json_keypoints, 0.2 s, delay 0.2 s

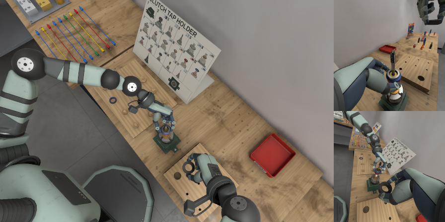R 403 -253 270, -25 37 -90, 83 56 0, 17, tips 13 19 104, 13 60 106, 5 38 53, -8 37 47. L 473 -102 153, -48 -51 -71, -73 68 0, 18, tips 14 -18 104, 13 -59 105, 6 -38 53, -8 -36 46. Base. Camera 325 -253 847, 28 26 -93, 63 -77 -3
{"right": {"points": [432.4, -297.3, 377.0, 387.4, -263.2, 269.6, 417.9, -242.6, 269.6], "thumb": [12.9, 19.4, 104.4], "index": [13.1, 59.6, 105.5], "middle": [5.2, 37.9, 52.8], "ring": [-8.3, 36.6, 46.5]}, "left": {"points": [530.6, -40.7, 238.6, 459.1, -89.7, 153.5, 486.8, -115.3, 153.4], "thumb": [13.9, -18.0, 104.1], "index": [12.9, -58.7, 105.3], "middle": [5.6, -37.9, 52.6], "ring": [-8.3, -35.9, 46.4]}, "base": [0.0, 0.0, 0.000]}

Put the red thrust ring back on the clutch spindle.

{"right": {"points": [432.6, -297.6, 377.0, 393.6, -259.3, 269.6, 412.0, -246.9, 269.6], "thumb": [15.1, 39.4, 98.4], "index": [16.0, 39.2, 99.1], "middle": [5.2, 38.0, 52.7]}, "left": {"points": [530.6, -40.2, 217.2, 464.8, -94.4, 132.0, 481.2, -109.6, 131.9], "thumb": [15.5, -35.9, 99.2], "index": [15.5, -40.1, 100.1], "middle": [5.7, -37.9, 52.5], "ring": [-8.3, -36.0, 46.3]}, "base": [-0.1, 0.2, 0.000]}
